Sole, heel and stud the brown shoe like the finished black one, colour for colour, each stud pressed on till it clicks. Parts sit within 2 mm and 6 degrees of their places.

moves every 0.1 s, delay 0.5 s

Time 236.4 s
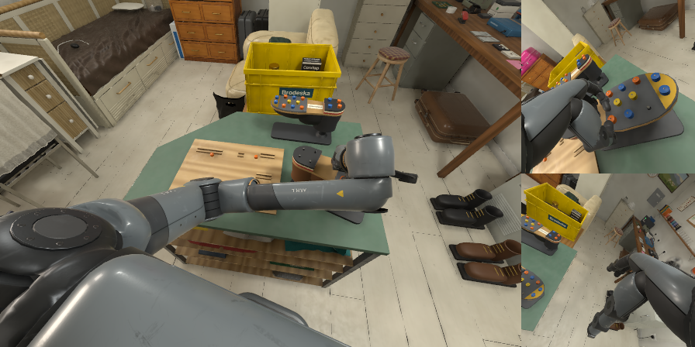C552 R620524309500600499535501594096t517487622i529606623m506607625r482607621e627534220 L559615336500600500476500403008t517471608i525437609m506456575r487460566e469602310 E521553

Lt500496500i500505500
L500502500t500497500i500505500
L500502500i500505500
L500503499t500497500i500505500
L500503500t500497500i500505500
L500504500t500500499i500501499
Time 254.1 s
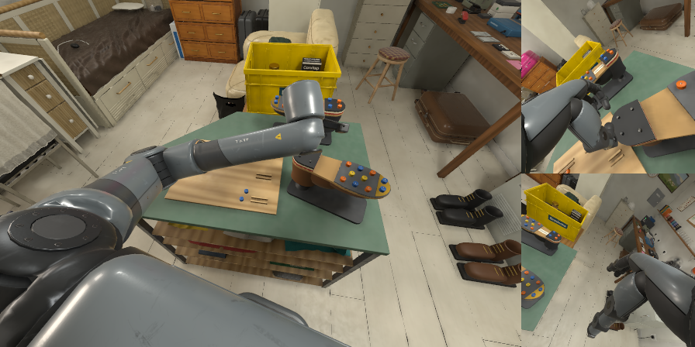C552 R620524309500600499535501594096t517487622i529606623m506607625r482607621e627534219 L528608364500600500474499403013t517474608i526433609m506456575r487459567e436589319 E521553

L470536523500494500500
L474540520500494500500e490505491
L479544517500495500500e494506492
L484544512501496500500
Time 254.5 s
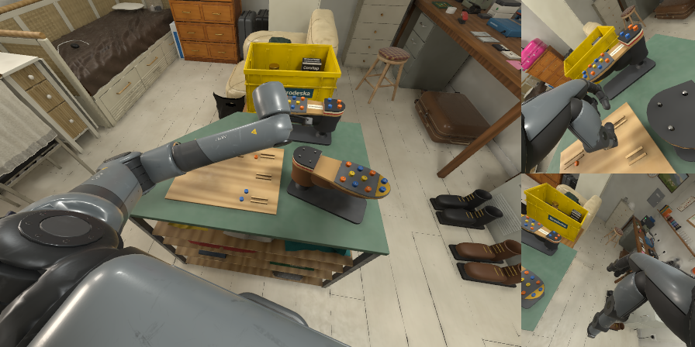C552 R620524309500600499535501594096t517487622i529606623m506607625r482607621e627534219 L511617377499600499483499401013t517474608i526433609m506456575r487459567e426591315 E521553

L490540507501497500500
L494534504
L498524502500499500500
L499516500
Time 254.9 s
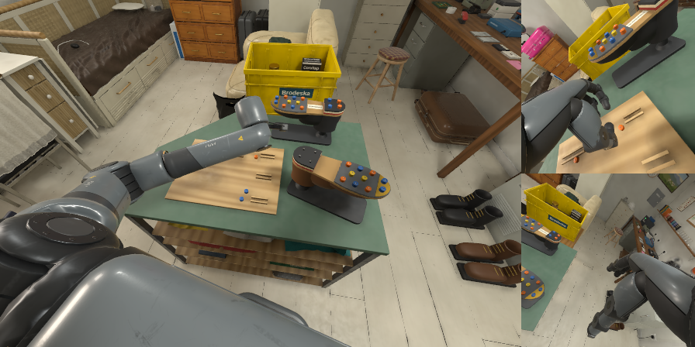C552 R620524309500600499535501594096t517487622i529606623m506607625r482607621e627534219 L498636387499600499493499400013t517474608i526433609m506456575r487459567e422593311 E521553

L500508499
hold
hold
L501500500501500500500
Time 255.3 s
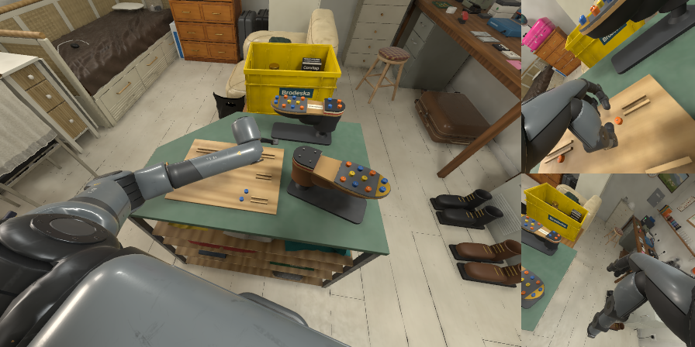C552 R620524309500600499535501594096t517487622i529606623m506607625r482607621e627534219 L494650390499600499496499400013t517474608i526433609m506456575r487459567e423597308 E521553

L502502501
L502504502501501499500
L501504502
L500505500
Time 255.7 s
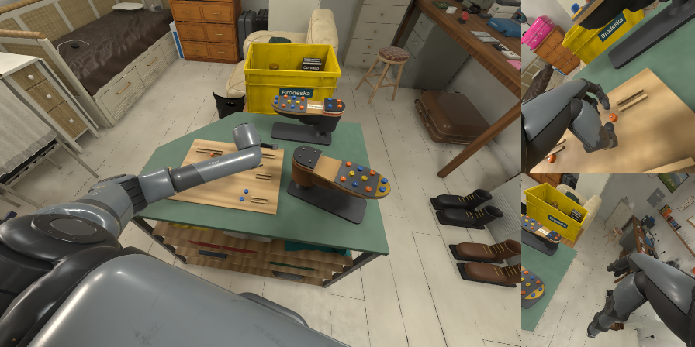C552 R620524309500600499535501594096t517487622i529606623m506607625r482607621e627534219 L495653390499600499496499400013t517474608i526433609m506456575r487459567e424598308 E521553

L500506500
L500506500
L500505500
L500505499
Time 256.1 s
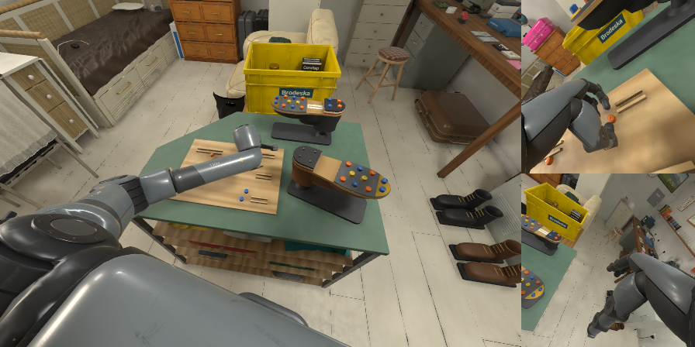C552 R620524309500600499535501594096t517487622i529606623m506607625r482607621e627534219 L495655390500600500496500400013t517474608i526433609m506456575r487459567e424598307 E521553

L500500500
L500499500t501501500
Lt501501500
hold
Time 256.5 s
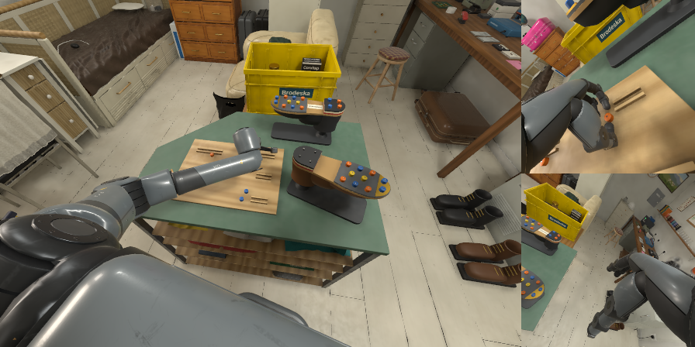C552 R620524309500600499535501594096t517487622i529606623m506607625r482607621e627534220 L495657390500600501496501400013t517474608i526433609m506456575r487459567e425599307 E521553

hold
hold
Lt500495500i500505500
hold
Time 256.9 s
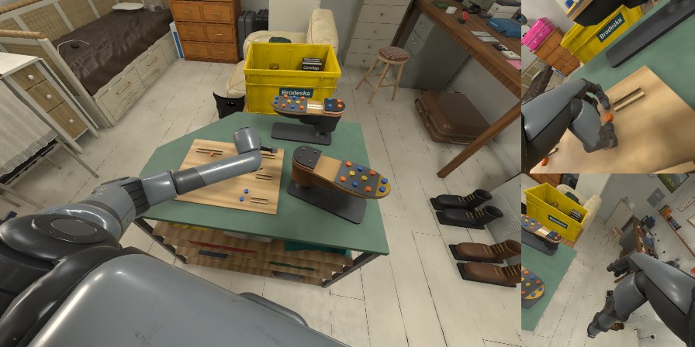C552 R620524309500600499535501594096t517487622i529606623m506607625r482607621e627534219 L495657390500600500496500400013t517474607i526433609m506456575r487459567e425599307 E521553

Li500505500
Li500505500
Li500505500
Lt500499500i500505500
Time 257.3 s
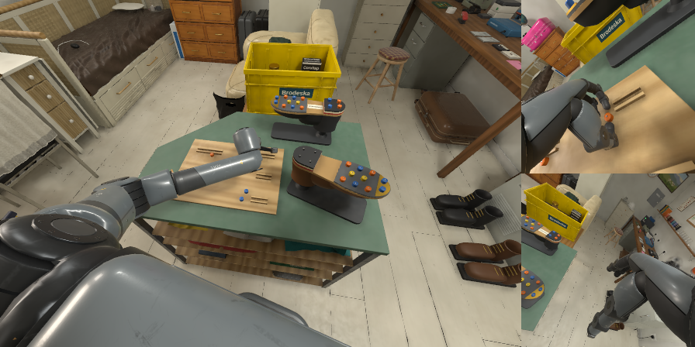C552 R620524309500600499535501594096t517487622i529606623m506607625r482607621e627534219 L495657390500600500496500400012t518474607i526434609m506456575r487459567e425599307 E521553

Lt500502500i500501500
L500501500t500499499i500501499m500500499r500500498
Lt500497498i500502498m500500497r500500497
L500501500t500495498i500504498
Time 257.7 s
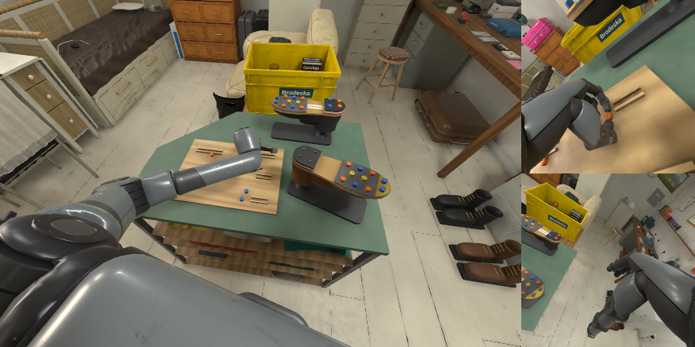C552 R620524309500600499535501594096t517487622i529606623m506607625r482607621e627534219 L495657390500600500496500400004t518469607i525441609m506456575r487459567e425599307 E521553

L500501500t500496499m500500497r500500497
L500501500m500500497r500500497
Lm500500497r500500497
L500502499m500500497r500500497
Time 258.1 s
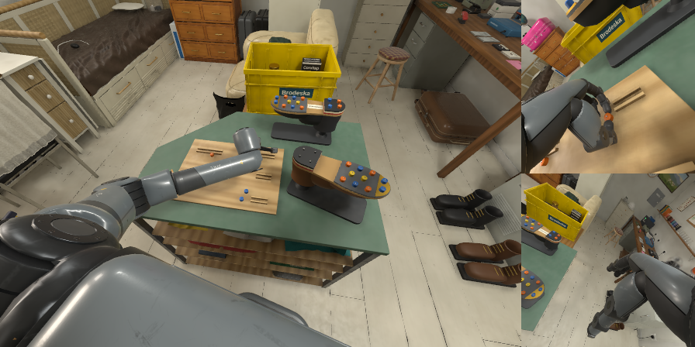C552 R620524309500600499535501594096t517487622i529606623m506607625r482607621e627534219 L495657390500600500496500400004t518470607i525442609m506456574r487459565e425599307 E521553

Lm500500497r500500497
hold
Lm500500497r500499498
L500501500
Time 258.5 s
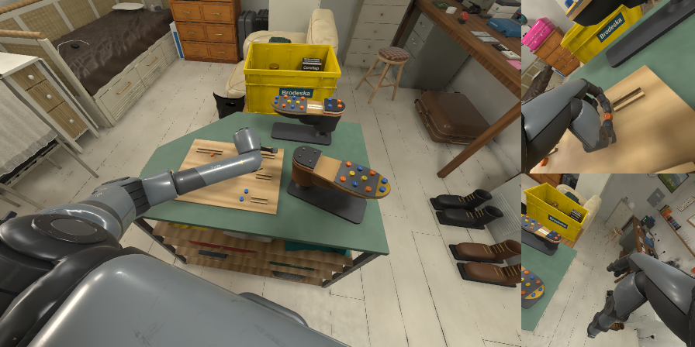C552 R620524309500600499535501594096t517487622i529606623m506607625r482607621e627534220 L495657390500600501496501400003t517469607i525443608m506456570r487459562e425599307 E521553

hold
hold
L500489499
L502477498500501500500
L508465495500506500500
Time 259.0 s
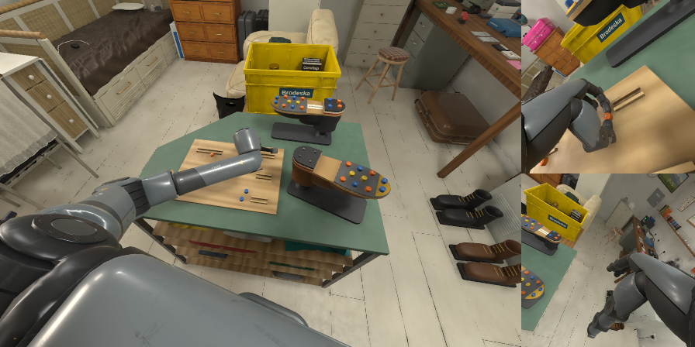C552 R620524309500600499535501594096t517487622i529606623m506607625r482607621e627534220 L495657390500600501496501400003t517469607i525443608m506456566r487459558e425599307 E521553

L515458490500511500500
L521455486500514500500
L525457483500517501500e497484511
L528460482499518501500e500484513
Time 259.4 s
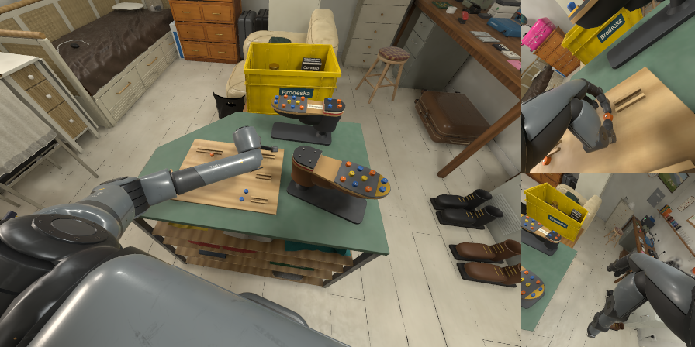C552 R620524309500600499535501594096t517487622i529606623m506607625r482607621e627534219 L496652390500600501495501400003t517469607i525443609m506456565r487458558e424598307 E521553

L529463481499518500500e503486512
L530465479499518500500
L531466478499517500500
L534468477500517500500
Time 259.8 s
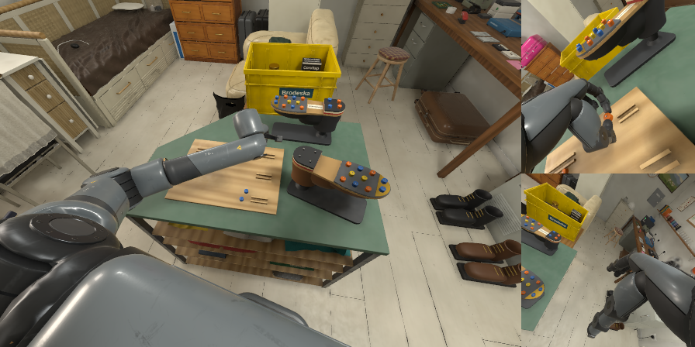C552 R620524309500600499535501594096t517487622i529606623m506607625r482607621e627534219 L505633384500600501474501403003t517469607i525443609m506456565r487458558e421593311 E521553

L535473476500516500500
L533483478499513500500
L528494481499510500500
L518505488
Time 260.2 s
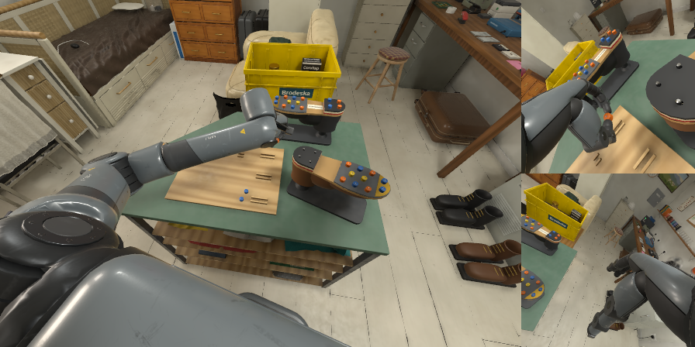C552 R620524309500600499535501594096t517487622i529606623m506607625r482607621e627534219 L518618375499600500449500414003t517469607i525443609m506456565r487458558e424587316 E521553

L509511494500502499500
L502509498
L500503499t502497499m500499500
L500500500
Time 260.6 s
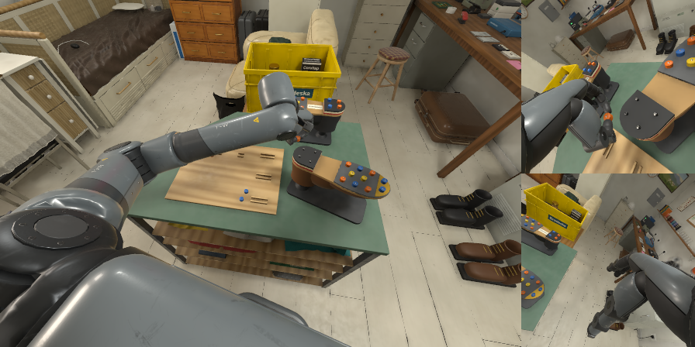C552 R620524309500600499535501594096t517487622i529606623m506607625r482607621e627534219 L532610365499600500432499426003t517469607i525443609m506456565r487458558e432586321 E521553

hold
hold
L500503500
L501506500
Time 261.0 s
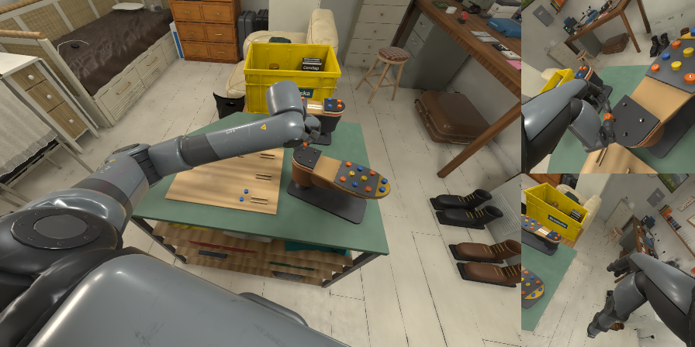C552 R620524309500600499535501594096t517487622i529606623m506607625r482607621e627534219 L534613364500600500431500427003t517469607i525443609m506456565r487458558e433587320 E521553

L501506500
L500505500
L500505500
L500504500
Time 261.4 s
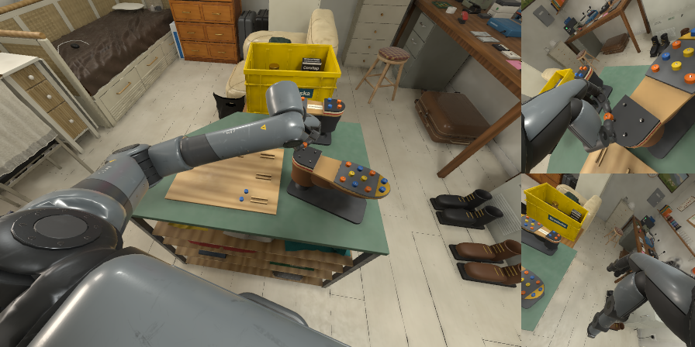C552 R620524309500600499535501594096t517487622i529606623m506607625r482607621e627534219 L535613364500600500431500427003t518469607i525443609m506455565r487458558e433587320 E521553

L499503500
L500501500
hold
hold
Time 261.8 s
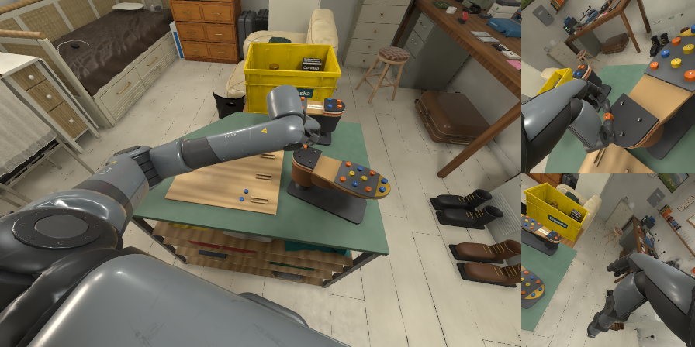C552 R620524309500600499535501594096t517487622i529606623m506607625r482607621e627534219 L535616364500600500431500427003t518469607i525443608m506455565r487458558e433588320 E521553

Lt501498500
Lt500499500i500501500
Lt500501500i500499500
hold
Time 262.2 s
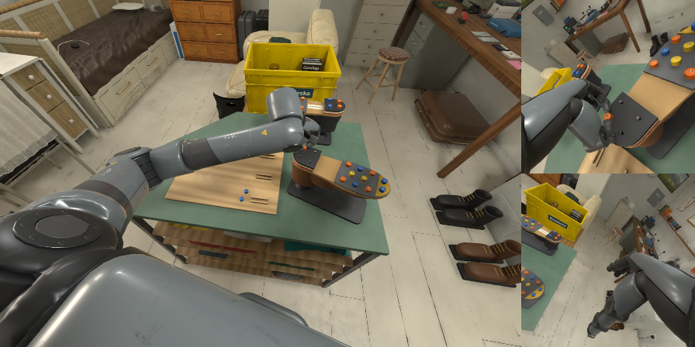C552 R620524309500600499535501594096t517487622i529606623m506607625r482607621e627534219 L535617364500600500431500427003t518469607i525443609m506455565r487458558e433589319 E521553

Lt500502500i500498500
Lt500503500i500497500
hold
Lt500501500i500496500m500500502r500501502
